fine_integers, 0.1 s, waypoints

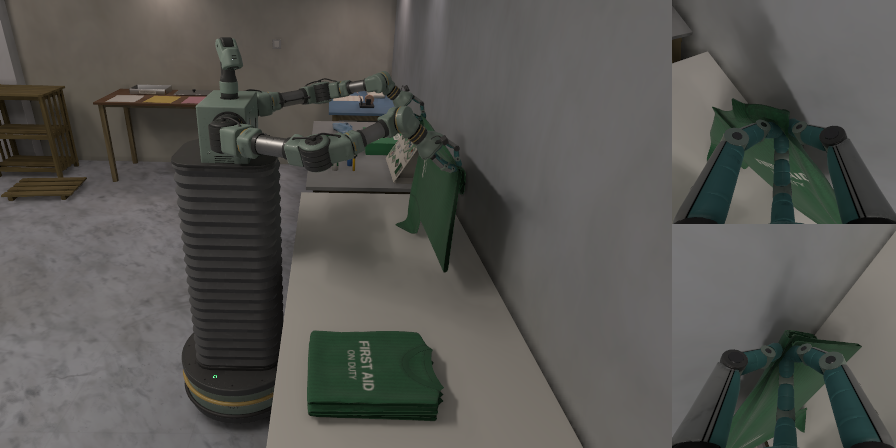R 796 -318 474, 80 0 -60, -60 0 -80, 2, tips 0 -10 146, 5 6 144, -6 7 144. L 794 321 472, 79 0 -61, 61 0 79, 2, tips 0 10 146, 6 -7 145, -5 -7 145. Base. Camera 393 -1780 983, 2 90 -44, 100 -1 2
79633,-31769,47351,-16743,16645,-8288,203,0,-994,14606,543,625,14424,-565,679,14441,79403,32077,47248,16701,16767,8253,228,0,978,14641,568,-698,14471,-536,-678,14485,0,0,0

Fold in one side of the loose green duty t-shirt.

81115,-31807,49574,-16220,16102,-8860,0,0,537,13716,97,22,14101,-121,17,14109,80962,32026,49477,16149,16180,8880,0,0,-580,13752,101,-21,14124,-37,-11,14130,10,39,1
